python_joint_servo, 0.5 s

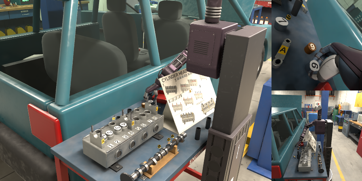R joints 60 45 -111 103 18 -28 57, 415 -93 825, 0 0 -100, 71 70 0, 23, tips 13 20 104, 20 57 105, 5 56 105, -8 34 53, -17 33 48. Torso joints 778. Base. Camera -428 1106 1559, 57 -71 -41, -77 -63 2
arm.servo_j([1.047, 0.786, -1.938, 1.792, 0.307, -0.494, 0.988])
arm.gripper.move(0.023)
arm.move_thumb(0.013, 0.020, 0.104)
arm.move_index(0.020, 0.057, 0.105)
arm.move_middle(0.005, 0.056, 0.105)
arm.move_ring(-0.008, 0.034, 0.053)
arm.move_little(-0.017, 0.033, 0.048)
torso.move(0.778)
base.move(0.000, 0.000, 0.000)

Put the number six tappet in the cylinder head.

arm.servo_j([1.198, 0.786, -1.931, 2.011, 0.418, -0.717, 1.047])
arm.gripper.move(0.008)
arm.move_thumb(0.014, 0.035, 0.101)
arm.move_index(0.019, 0.049, 0.103)
arm.move_middle(0.005, 0.048, 0.102)
arm.move_ring(-0.008, 0.034, 0.051)
arm.move_little(-0.018, 0.033, 0.045)
